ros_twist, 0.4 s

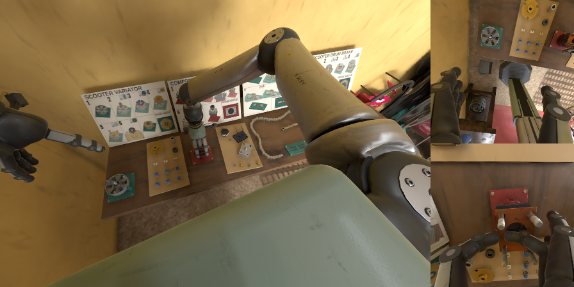R 537 -111 105, -1 -1 -100, -99 11 1, 6, tips 0 -13 129, 23 79 145, 0 10 131, -23 80 145. L 415 250 421, 0 0 -100, 0 -100 0, 126, tips 0 76 145, 23 -74 147, 0 -74 147, -23 -74 147. Base. Head -23 57. Camera 120 -26 740, 50 -21 -84, -39 -92 0

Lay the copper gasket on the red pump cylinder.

right_twist: {linear: {x: 0.002, y: 0.000, z: -0.023}, angular: {x: 0.00, y: 0.00, z: 0.00}}
right_gripper: {position: 0.000}
right_thumb: {thumb_x: 0.000, thumb_y: 0.000, thumb_z: 0.000}
right_index: {index_x: 0.000, index_y: 0.000, index_z: 0.000}
right_middle: {middle_x: 0.000, middle_y: 0.000, middle_z: 0.000}
right_ring: {ring_x: 0.000, ring_y: 0.000, ring_z: 0.000}
left_twist: {linear: {x: 0.000, y: 0.000, z: 0.000}, angular: {x: 0.00, y: 0.00, z: 0.00}}
left_gripper: {position: 0.126}
left_thumb: {thumb_x: 0.000, thumb_y: 0.000, thumb_z: 0.000}
left_index: {index_x: 0.000, index_y: 0.000, index_z: 0.000}
left_middle: {middle_x: 0.000, middle_y: 0.000, middle_z: 0.000}
left_ring: {ring_x: 0.000, ring_y: 0.000, ring_z: 0.000}
cmd_vel: {linear: {x: 0.000, y: 0.000}, angular: {z: 0.000}}
head: {pan: 0.00, tilt: 0.00}
